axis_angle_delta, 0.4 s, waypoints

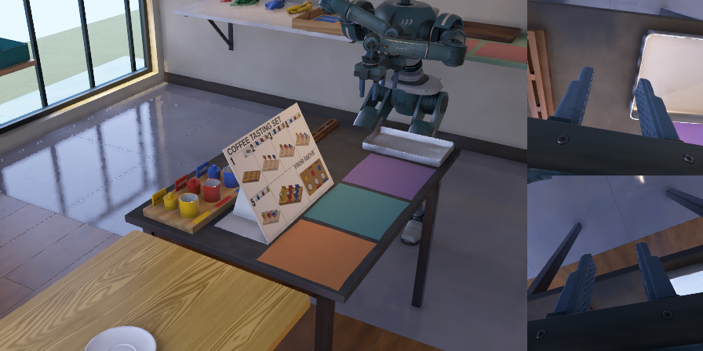R 315 103 153, 0 -1 -100, 0 100 -1, 42. L 485 106 157, 0 1 -100, 0 100 1, 43. Base. Camera 2499 1200 1007, -69 -55 -47, -62 78 0

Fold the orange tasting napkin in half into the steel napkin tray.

right position: 0.0 0.0 0.1
left position: 0.0 0.0 0.0; rotation: -0.28 -0.34 -0.90 0.3
base: -0.3 2.8 -2.1
